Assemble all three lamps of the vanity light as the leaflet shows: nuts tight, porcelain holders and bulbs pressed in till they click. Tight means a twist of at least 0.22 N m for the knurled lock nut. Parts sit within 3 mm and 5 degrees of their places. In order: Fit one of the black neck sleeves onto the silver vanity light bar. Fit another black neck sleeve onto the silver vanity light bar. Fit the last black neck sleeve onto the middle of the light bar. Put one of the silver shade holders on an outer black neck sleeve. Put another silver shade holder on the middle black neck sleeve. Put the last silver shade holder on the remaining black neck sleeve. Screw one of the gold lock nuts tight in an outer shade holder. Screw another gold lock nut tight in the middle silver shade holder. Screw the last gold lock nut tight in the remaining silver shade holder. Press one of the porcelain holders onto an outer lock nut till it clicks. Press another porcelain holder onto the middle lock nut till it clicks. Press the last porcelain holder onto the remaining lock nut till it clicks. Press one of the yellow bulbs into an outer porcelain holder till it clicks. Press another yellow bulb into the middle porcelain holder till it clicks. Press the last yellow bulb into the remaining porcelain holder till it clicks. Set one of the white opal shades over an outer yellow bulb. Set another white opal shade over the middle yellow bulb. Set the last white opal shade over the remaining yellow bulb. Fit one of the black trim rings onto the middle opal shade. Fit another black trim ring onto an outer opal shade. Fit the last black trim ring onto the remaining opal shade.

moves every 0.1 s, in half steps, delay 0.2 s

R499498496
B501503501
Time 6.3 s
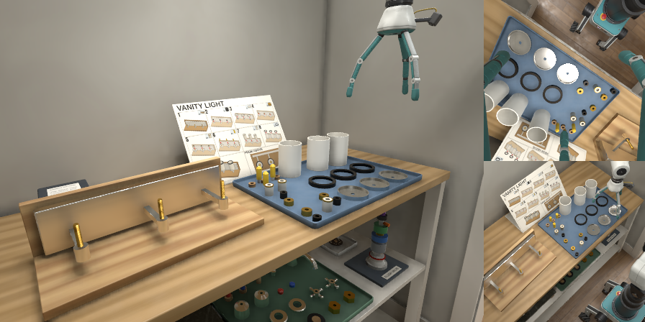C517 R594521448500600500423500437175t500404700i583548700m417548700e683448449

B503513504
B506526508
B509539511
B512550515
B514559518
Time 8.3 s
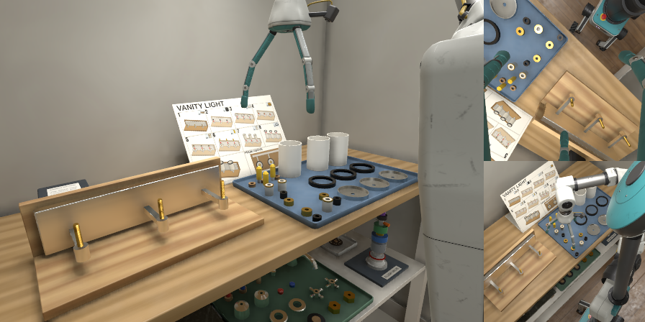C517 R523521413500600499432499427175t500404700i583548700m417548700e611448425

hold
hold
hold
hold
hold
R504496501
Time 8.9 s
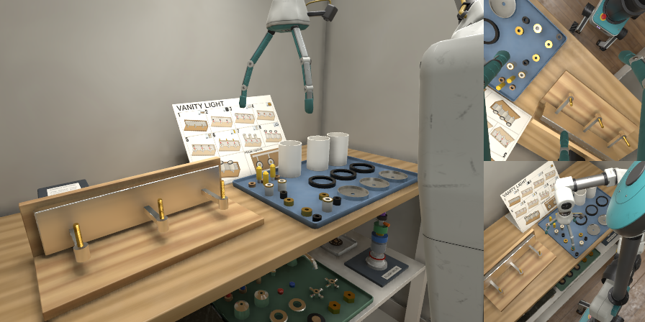C517 R522521412500600500432500427175t500404700i583548700m417548700e610448424

R507494505
R514492512502500502500e524506498
R519490519503500504500e534508496
R526488524e543508493
R533488529503500506500e550514494
R538486534501500506500e558516492
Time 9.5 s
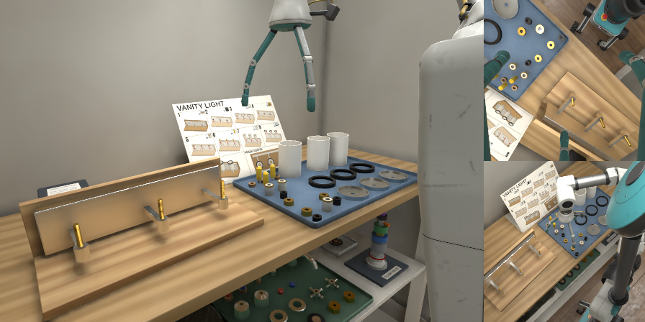C517 R524520414499600500432500427175t500404700i583548700m417548700e614448424

R545486539501500506500e563520491
R549486540501498506500e569524488
R556488543501496508500e573530488
R560490543501496508500e579538489
R564492542500494510500e581544488
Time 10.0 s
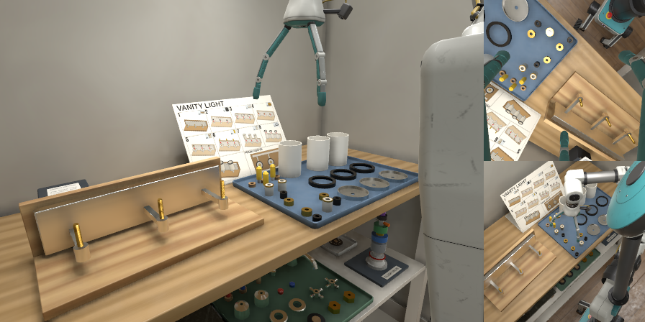C517 R532518422495600501432497427175t500404700i583548700m417548700e626451422

R566496540500494510500e583552488
R565500538498490513500e582560490
R565506536496488513500e580568493
R562512532496484515500e576578495
R557518527496482515500e571584498
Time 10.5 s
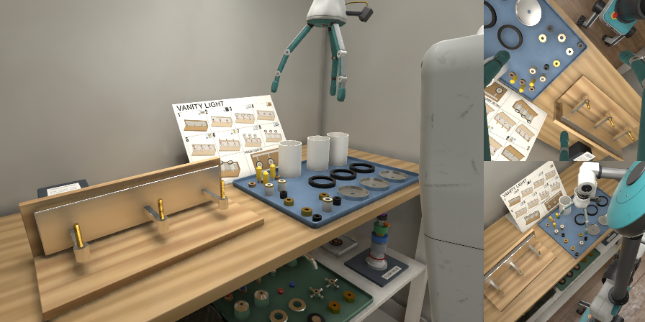C517 R544517430487599499436491424175t500404700i583548700m417548700e642461419

R550526522494478515500e563592501
R541530515494474515500e556598507
R532536511495470517500e546602510
R521540505495466517500e534606519
R510542498495460519500e524608522
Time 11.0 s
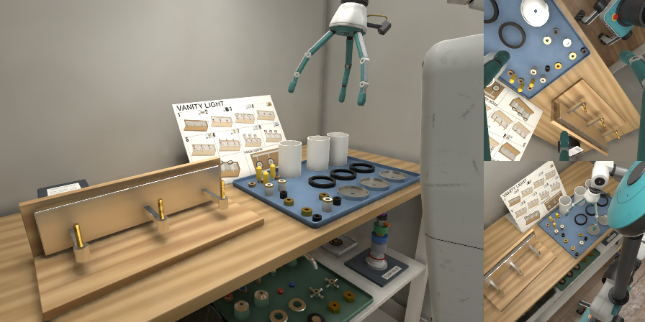C517 R554521435477597493448482416175t500404700i583548700m417548700e654478419

R497544492497456519500e507610531
R485544486499452518500e494606536
R474542480499450516500e484598539
R463538476501446516500e471588543
R453534472503442516500e459580546
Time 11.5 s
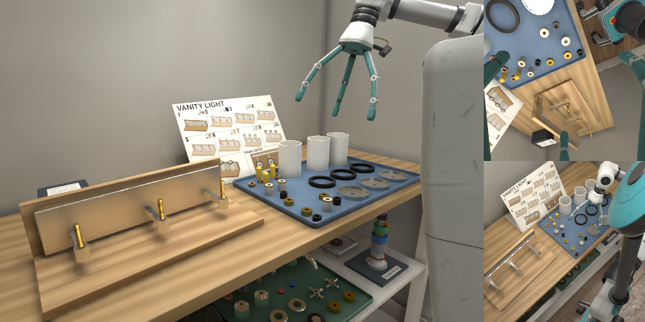C517 R554530434468593483476474406175t500404700i583548700m417548700e656498425

R446530467507440515500e450570549
R441526461509438515500
R438520458511436514500e429552551
R436516456514436512500e431522546
R436512456516434509500e432500542
